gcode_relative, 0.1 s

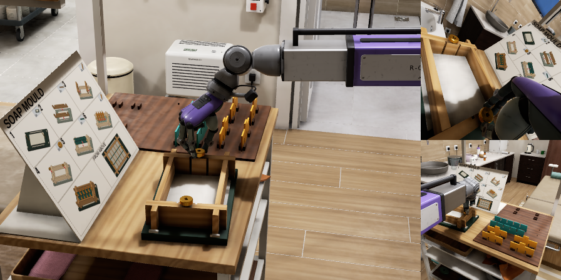R 735 -89 83, 1 0 -100, 93 37 1, 18, tips 12 29 122, 24 64 123, 6 62 121, -8 29 64, -17 31 56. Base. Camera 880 1364 851, -11 -89 -45, -99 11 1

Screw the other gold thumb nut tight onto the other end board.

G91 G1 X0.0 Y0.0 Z0.0 A0.0 B0.0 C0.0 S19.2
M100 (thumb) -1.5 -3.6 0.5
M100 (index) 0.4 2.5 0.0
M100 (middle) 0.1 1.1 0.0
M100 (ring) -0.4 -0.4 1.4
